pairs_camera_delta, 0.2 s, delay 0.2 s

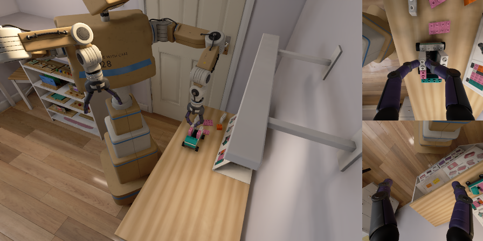R -341 -62 874, -5 72 70, 89 -29 36, 126, tips 0 -74 146, 0 74 147. L 68 20 1097, -6 71 70, 91 33 -25, 9, tips 0 13 145, 0 -13 146. Base. Camera 1660, 5 -72 -70

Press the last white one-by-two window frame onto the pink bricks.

R: position x=+0 y=+0 z=+0 rotation rx=+0.0 ry=+0.0 rz=+0.0 index index_x=+0 index_y=+0 index_z=+0 | L: position x=+0 y=+4 z=+3 rotation rx=-0.1 ry=+0.0 rz=+0.0 grip=-9 thumb thumb_x=+0 thumb_y=-21 thumb_z=-11 index index_x=+0 index_y=+33 index_z=-19 | base forward=+0 left=+0 turn_left=+0.0
